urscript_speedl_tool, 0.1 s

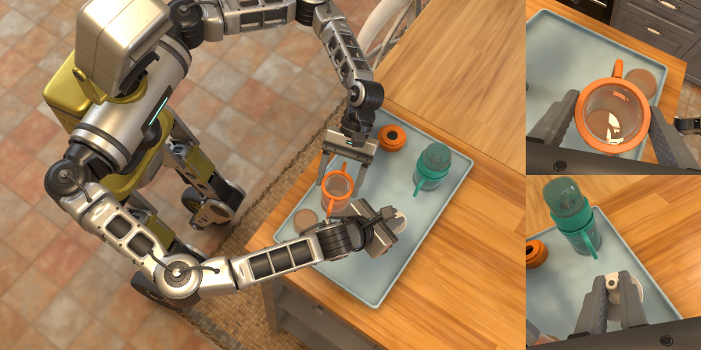R 219 1206 476, 67 59 45, 56 0 -83, 13. L 106 1231 564, -28 67 -68, -93 -1 37, 71. Base. Camera 1334, -4 90 43, 100 5 0

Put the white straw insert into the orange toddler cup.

speedl(in_tool([0.084, 0.001, -0.063, 0.00, 0.00, 0.00]), a=5) # right
rq_move(254) # right
speedl(in_tool([-0.044, 0.000, 0.041, 0.00, 0.00, 0.00]), a=5) # left
rq_move(114) # left
set_base([0.000, 0.000, 0.00])
